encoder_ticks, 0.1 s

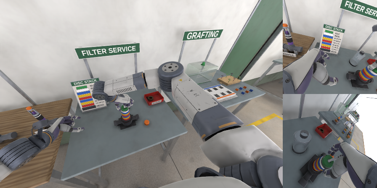R joints 94 8 -106 82 78 -107 149, 560 -65 178, 0 0 -100, 22 -98 0, 57, tips 15 10 124, 24 82 125, 6 83 125, -10 41 63, -21 40 55. L joints 25 69 -42 127 31 -38 104, 515 192 193, 26 -72 -64, -94 -33 -1, 49, tips 15 -3 124, 15 -90 126, 6 -43 74, -10 -40 66, -21 -39 60. Torso joints 731. Base. Camera 129 -29 651, 71 -26 -65, -34 -94 0
3122,2144,840,2984,2933,827,3745,57,15,10,124,24,82,125,6,83,125,-10,41,63,-21,40,55,2334,2833,1567,3497,2406,1620,3227,49,15,-3,124,15,-90,126,6,-43,74,-10,-40,66,-21,-39,60,731,0,0,2048

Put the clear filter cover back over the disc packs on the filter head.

3131,2147,846,2990,2936,821,3739,56,15,11,124,24,82,125,6,83,125,-10,41,64,-22,40,58,2333,2833,1567,3498,2405,1620,3228,48,15,-2,124,15,-90,126,6,-43,74,-10,-40,66,-21,-39,60,731,0,0,2048
